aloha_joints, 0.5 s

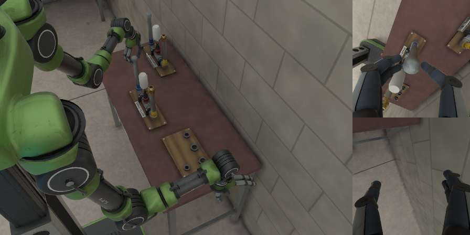R joints 0 8 92 0 -106 9, 582 -235 1008, 55 -11 -83, 82 -13 56, 126, tips 0 -75 146, 12 74 147, -12 74 147. L joints 48 27 70 15 -65 154, 497 650 1031, -8 -3 -100, 91 40 -9, 40, tips 0 29 145, 12 -28 147, -12 -28 147. Torso joints 830. Base. Camera 155 -636 2129, 26 58 -78, 90 -43 -1
[0.832, 0.469, 1.229, 0.256, -1.139, 2.683, 0.32, 0.000, 0.029, 0.145, 0.012, -0.028, 0.147, -0.012, -0.028, 0.147, 0.008, 0.147, 1.605, 0.002, -1.858, 0.158, 1.00, 0.000, -0.075, 0.146, 0.012, 0.074, 0.147, -0.012, 0.074, 0.147, 0.830, 0.000, 0.000, 0.000]

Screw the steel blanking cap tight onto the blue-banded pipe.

[0.810, 0.453, 1.253, 0.104, -1.088, 2.962, 0.32, 0.000, 0.029, 0.145, 0.012, -0.028, 0.147, -0.012, -0.027, 0.147, 0.008, 0.147, 1.605, 0.002, -1.858, 0.158, 1.00, 0.000, -0.075, 0.146, 0.012, 0.074, 0.147, -0.012, 0.074, 0.147, 0.831, 0.000, 0.000, 0.000]
